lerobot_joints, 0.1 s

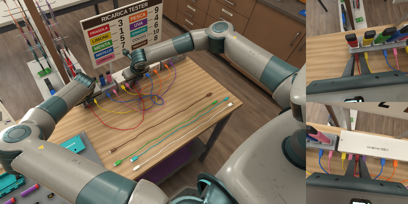R joints 87 12 -107 75 -111 64 -109, 765 -19 52, 38 0 -93, 2 -100 1, 15. L joints 88 35 -108 86 -112 58 -119, 766 239 52, 39 1 -92, 1 -100 0, 19. Torso joints 792. Base. Camera 89 318 876, 49 -35 -80, -57 -82 1
{"right_j1.pos": 86.8, "right_j2.pos": 11.5, "right_j3.pos": -106.8, "right_j4.pos": 75.2, "right_j5.pos": -110.7, "right_j6.pos": 63.9, "right_j7.pos": -108.8, "right_grip.pos": 11, "left_j1.pos": 88.0, "left_j2.pos": 35.3, "left_j3.pos": -108.1, "left_j4.pos": 85.9, "left_j5.pos": -111.7, "left_j6.pos": 57.9, "left_j7.pos": -119.0, "left_grip.pos": 15, "t1.pos": 792.0, "forward.pos": 0.0, "left.pos": 0.0, "turn_left.pos": 0.0}

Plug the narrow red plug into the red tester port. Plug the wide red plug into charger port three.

{"right_j1.pos": 87.0, "right_j2.pos": 11.9, "right_j3.pos": -107.0, "right_j4.pos": 76.1, "right_j5.pos": -112.0, "right_j6.pos": 63.6, "right_j7.pos": -107.6, "right_grip.pos": 19, "left_j1.pos": 88.2, "left_j2.pos": 35.6, "left_j3.pos": -108.2, "left_j4.pos": 86.9, "left_j5.pos": -112.5, "left_j6.pos": 58.0, "left_j7.pos": -118.0, "left_grip.pos": 20, "t1.pos": 791.8, "forward.pos": 0.4, "left.pos": 0.0, "turn_left.pos": 0.0}
